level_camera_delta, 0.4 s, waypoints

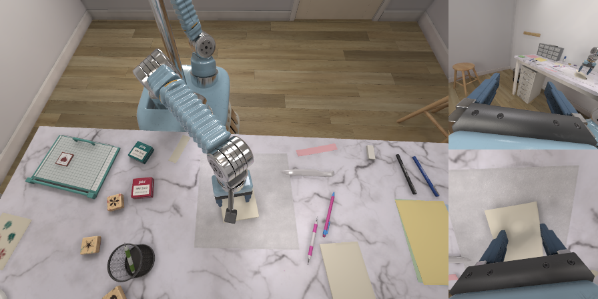R 3 600 133, 3 99 -13, -99 1 -15, 68. L 145 448 1027, 62 7 -78, -78 2 -62, 94. Camera 651, -3 90 44, 100 4 0

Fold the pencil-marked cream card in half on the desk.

R481476482500500500464 L500500500
